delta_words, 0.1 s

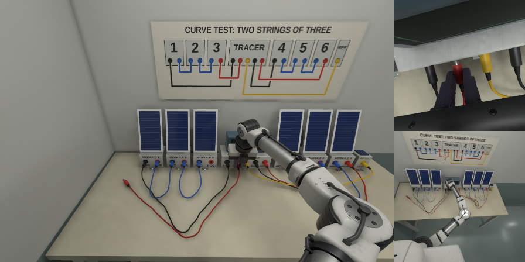R 184 519 597, 0 97 26, 100 0 -1, 14. Base. Head 0 30. Camera 568, 0 50 87, 100 0 0

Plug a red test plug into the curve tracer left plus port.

R away 8 tipaway 0 close 14 B500500500 E501500
